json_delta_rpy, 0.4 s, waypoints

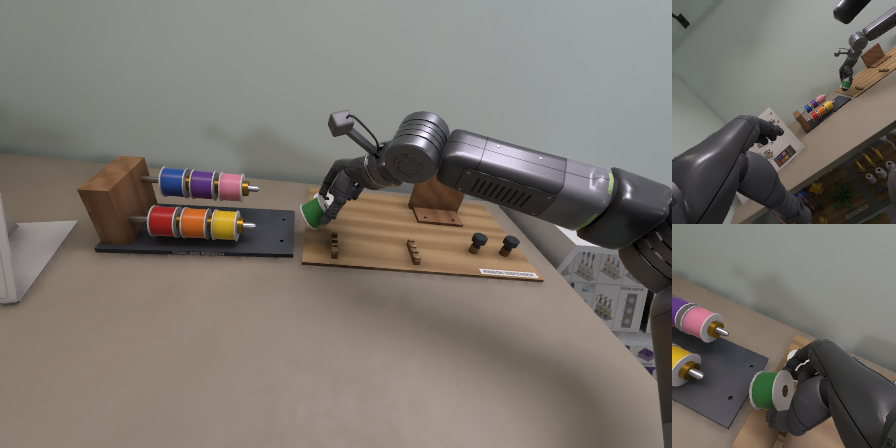R 650 -227 881, 13 40 -91, 97 -25 3, 33, tips 14 13 124, 15 77 125, 7 45 63, -10 42 56, -22 42 51. L 200 330 1067, 45 -21 -87, -78 37 -50, 96, tips 15 12 123, 21 -106 124, 4 -106 125, -13 -107 122, -28 -104 102. Base. Head -24 20. Camera 239 -38 1173, 71 -39 -59, -39 -91 13

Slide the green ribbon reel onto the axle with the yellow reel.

{"right": {"position": {"x": -2.1, "y": 22.7, "z": -12.0}, "rotation": {"roll": 17.0, "pitch": -3.7, "yaw": -2.0}, "grip": 0.19, "thumb": {"thumb_x": 2.0, "thumb_y": 13.0, "thumb_z": -1.0}, "index": {"index_x": 1.1, "index_y": -11.7, "index_z": -1.8}, "middle": {"middle_x": 0.0, "middle_y": 0.0, "middle_z": -0.1}, "ring": {"ring_x": 0.0, "ring_y": 1.0, "ring_z": 0.0}, "little": {"little_x": 0.3, "little_y": 0.0, "little_z": -0.1}}, "left": {"position": {"x": -0.2, "y": 0.1, "z": -0.3}}, "base": {"forward": 0.1, "left": 0.0, "turn_left": 0.0}}
